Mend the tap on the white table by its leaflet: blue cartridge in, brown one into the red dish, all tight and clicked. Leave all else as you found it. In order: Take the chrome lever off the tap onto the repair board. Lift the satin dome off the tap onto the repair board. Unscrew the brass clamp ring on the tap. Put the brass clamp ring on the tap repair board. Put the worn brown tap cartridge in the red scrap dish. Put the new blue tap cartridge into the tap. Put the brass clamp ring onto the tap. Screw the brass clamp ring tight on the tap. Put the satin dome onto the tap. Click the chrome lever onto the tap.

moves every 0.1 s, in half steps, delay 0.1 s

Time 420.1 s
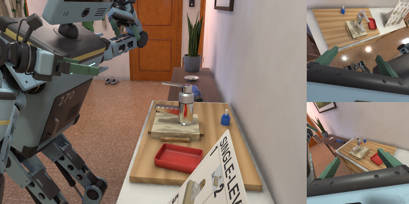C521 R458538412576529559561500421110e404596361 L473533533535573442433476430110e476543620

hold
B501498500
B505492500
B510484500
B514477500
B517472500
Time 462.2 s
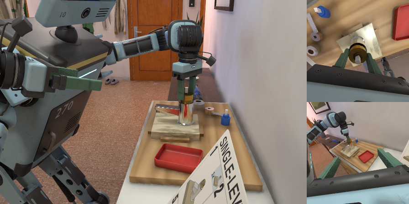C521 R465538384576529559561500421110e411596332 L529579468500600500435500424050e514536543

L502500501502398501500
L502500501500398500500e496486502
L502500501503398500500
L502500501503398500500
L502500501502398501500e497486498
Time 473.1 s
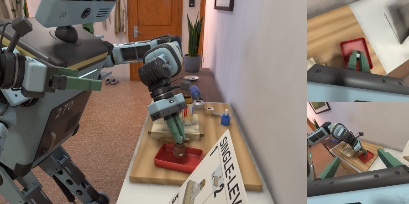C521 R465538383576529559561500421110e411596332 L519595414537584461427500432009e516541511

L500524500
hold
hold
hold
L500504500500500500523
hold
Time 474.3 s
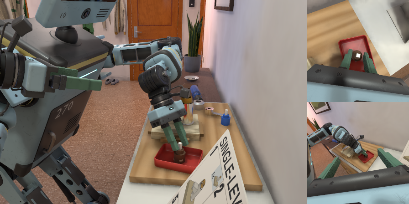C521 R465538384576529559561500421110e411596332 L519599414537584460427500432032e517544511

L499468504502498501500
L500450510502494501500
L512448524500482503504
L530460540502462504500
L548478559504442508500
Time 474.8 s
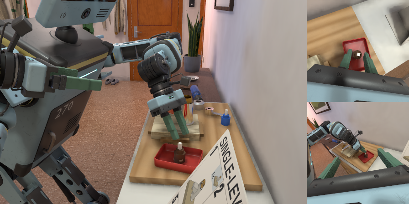C521 R465538383576529559561500421110e411596332 L520590417538585463431500428036e516538513

L561494575507426510500e497480510
L570504583506418512500
L571506585501418511500
L571510585501420511500
L570508583500422510500
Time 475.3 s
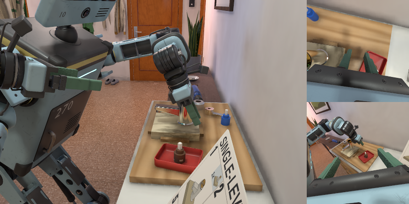C521 R465538383576529559561500421110e411596333 L536588436545589494491498400036e516535517

L567506584500424510500e504506521
L567506584499424512500e503506520
L566506581497426510500e502508517
L565508580497430508500e503510512
L564504577495434506500
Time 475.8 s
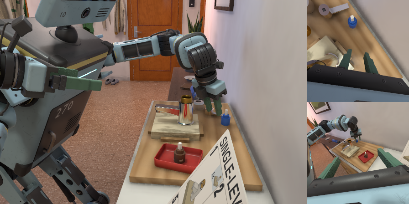C521 R465538384576529559561500421110e411596332 L555589459529594520559499419036e517538522

L561504572495442506500
L551506559496454505500
L534504541499468502500
L519502522500482500500
hold
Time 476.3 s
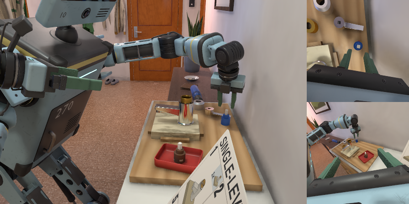C521 R465538384576529559561500421110e411596332 L569591476512596527590501457036e517541524

L502500501
hold
hold
L502514504
L501530508
L501540511
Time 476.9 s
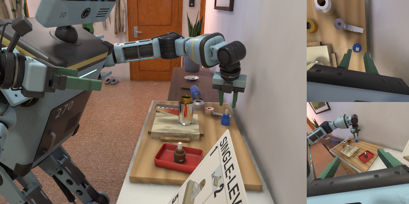C521 R465538383576529559561500421110e411596332 L570591477512595527591500459036e517542524

L503540512
L504530508
L502520504
L500510503
hold
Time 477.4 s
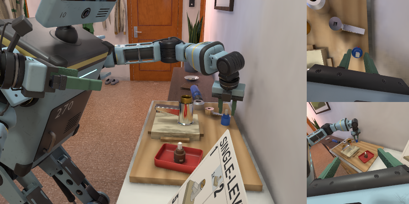C521 R465538384576529559561500421110e411596332 L571600480512595527591500459036e518546526

hold
L500500500500500500464
hold
hold
hold
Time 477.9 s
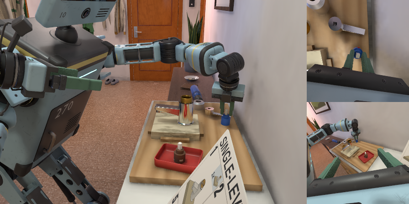C521 R465538383576529559561500421110e411596332 L571600480512595527591500459015e518546527

hold
hold
L500494500e498488499
L500480500500498500500
L496458499500490500500
L485442496499476502500
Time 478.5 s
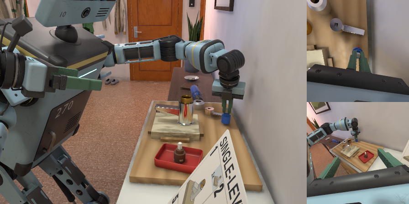C521 R465538384576529559561500421110e411596333 L571597480512595527592500460009e518544527

L472428494500454500500
Re501500498 L460426492500432500500e493456480
L451426488502418501500e484434478
L447424487502410501500e480422477
L447424484502408501500e477430485
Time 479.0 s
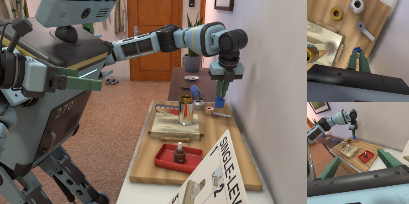C521 R465538384576529559561500421110e412596332 L561579478495596529599500516009e516534523

L445426483502406501500e479446494
L440438479502406501500e487464507
L434450475502406501500e488472526
L429466471499410502500e489472537
L432476468499418502500e488474539
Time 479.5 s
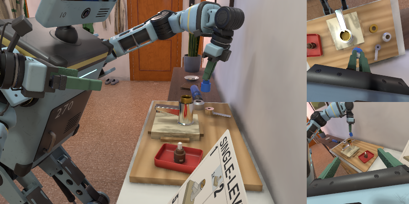C521 R465538383576529559561500421110e412596332 L545562472475596515551499586009e511520523

L445486473502438501500e489480527
L463494482502460501500
L482498491499480502500
hold
hold
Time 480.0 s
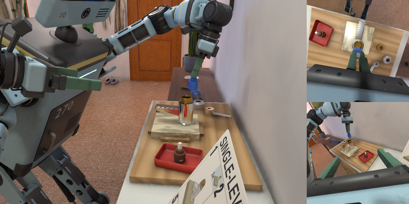C521 R465538383576529559561500421110e412596332 L534560467471596504512500599009e509515530

hold
L492508501
L482516504
L475522506
L474524505
